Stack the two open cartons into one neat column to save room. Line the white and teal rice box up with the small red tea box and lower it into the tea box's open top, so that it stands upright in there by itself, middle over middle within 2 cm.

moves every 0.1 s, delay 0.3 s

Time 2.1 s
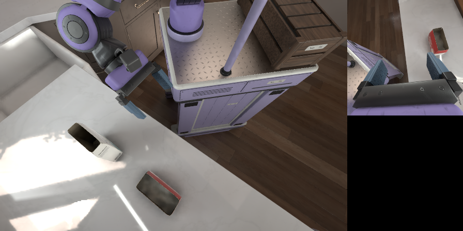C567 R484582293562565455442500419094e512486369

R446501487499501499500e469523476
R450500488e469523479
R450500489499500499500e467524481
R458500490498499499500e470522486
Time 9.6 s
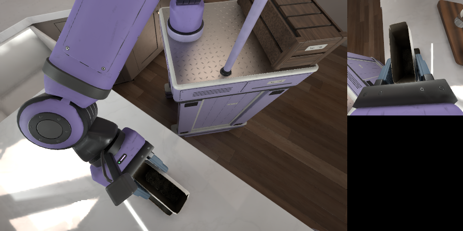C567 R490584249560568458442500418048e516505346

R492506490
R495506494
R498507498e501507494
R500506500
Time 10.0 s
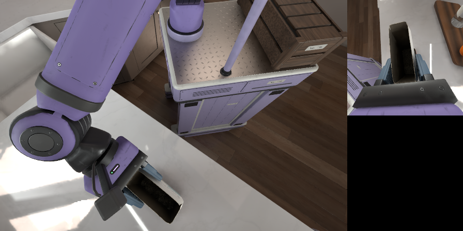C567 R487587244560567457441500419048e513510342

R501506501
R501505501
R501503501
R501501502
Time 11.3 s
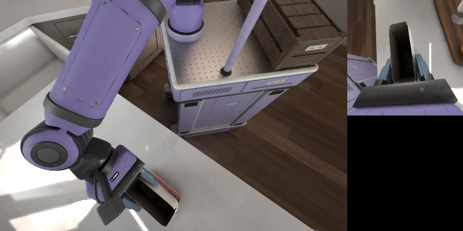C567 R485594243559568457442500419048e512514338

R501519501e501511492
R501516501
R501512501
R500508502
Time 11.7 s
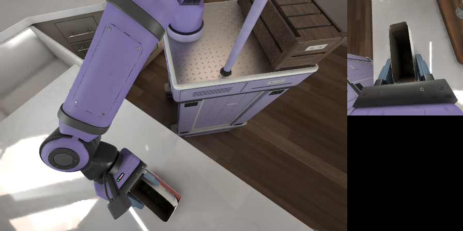C567 R485603243560568457441500419048e512518335

R500504502
R501503501
hold
R501499501
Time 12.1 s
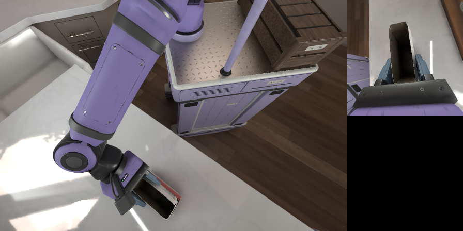C567 R485609243559568457441500419048e511520334

hold
hold
R501499501500500500518
hold
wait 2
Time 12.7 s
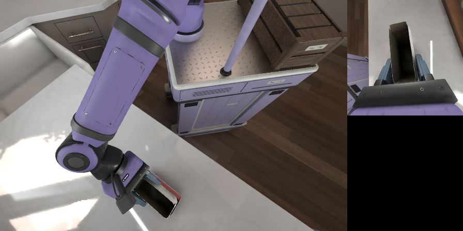C567 R485610243559568457441500419048e511521334

R500497502500500500528
R498494504
R494490507
R489484510
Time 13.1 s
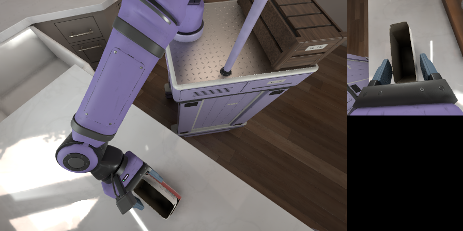C567 R485610243560568457441500419076e511521334

R485477512
R482469515e495484512
R481465516e496483513
R483464515e495483514
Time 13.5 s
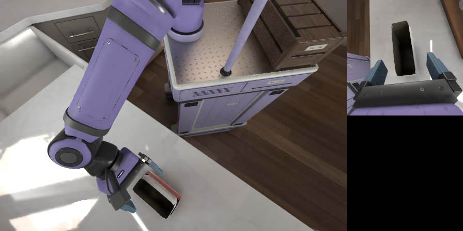C567 R481605246559568457441500419094e509516337

R485465513e495484513
R489470510
R492478507
R495485506
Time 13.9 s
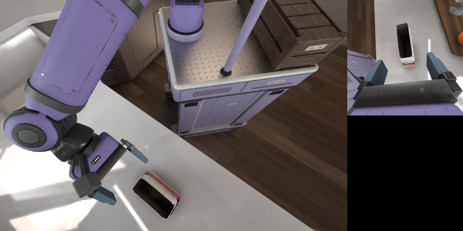C567 R473590252559568457441500419094e507509343

R498491503
hold
R501499501
hold
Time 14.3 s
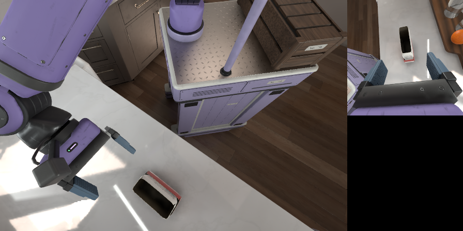C567 R470582254560568457441500419094e506506345

hold
hold
hold
hold
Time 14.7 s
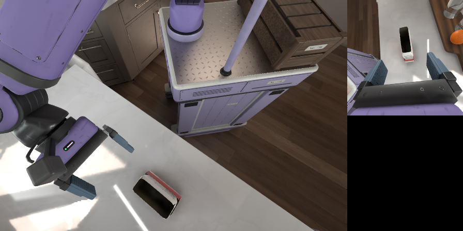C567 R469582254560568457441500419094e506506345

hold
hold
hold
hold
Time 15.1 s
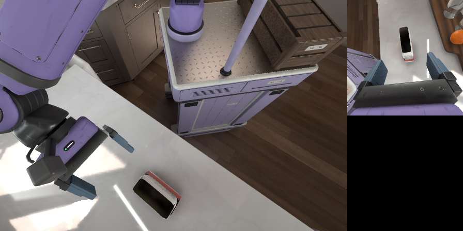C567 R469582254560568457441500419094e506506345

done
